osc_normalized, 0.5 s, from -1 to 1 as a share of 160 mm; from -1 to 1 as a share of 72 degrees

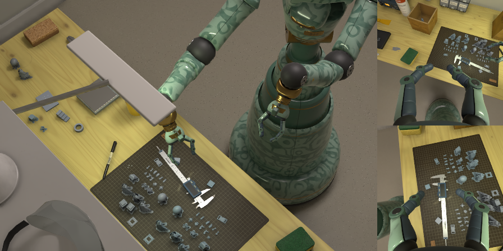R 483 -385 165, 51 38 -77, 60 -80 0, 44, tips 0 -28 96, 0 27 97. L 490 -165 297, 62 -36 -70, -50 -87 0, 19, tips 0 15 96, 0 -15 97. Camera 1278 -300 1629, -52 -5 -85, -3 100 -4

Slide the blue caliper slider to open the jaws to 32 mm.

[0.000, 0.000, -0.286, 0.000, 0.000, 0.000, -0.06, 0.000, 0.000, 0.000, 0.000, 0.000, 0.000, 0.000, 0.002, -0.281, 0.000, 0.000, 0.000, 0.56, 0.000, 0.000, 0.000, 0.000, 0.000, 0.000]
